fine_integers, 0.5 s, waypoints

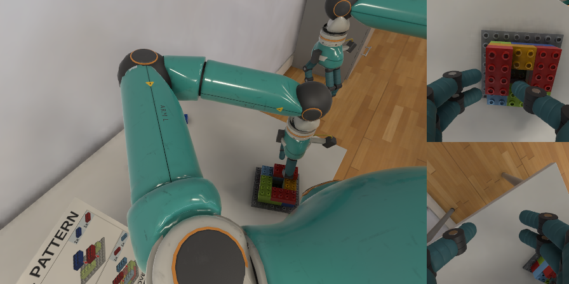R 517 -170 162, -7 -1 -100, -98 -21 7, 45, tips 0 -32 145, 12 31 147, -12 31 147. L 333 -15 95, 5 -2 -100, -91 41 -6, 31, tips 0 23 143, 12 -25 145, -12 -25 146. Base. Camera 28 216 640, 61 -9 -79, -20 -98 -5
51655,-17039,16179,24047,-19435,-740,4538,0,-3178,14509,1151,3067,14652,-1152,3074,14688,33312,-1512,9472,-16822,26094,-666,3106,0,2332,14334,1152,-2507,14534,-1152,-2461,14585,0,0,0

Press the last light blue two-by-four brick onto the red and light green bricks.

51653,-17014,16119,24041,-19430,-746,4541,0,-3215,14509,1152,2993,14675,-1151,3064,14694,36762,8374,10945,-24591,18796,-294,4555,0,3229,14515,1151,-3064,14703,-1152,-3113,14704,-2,4,1
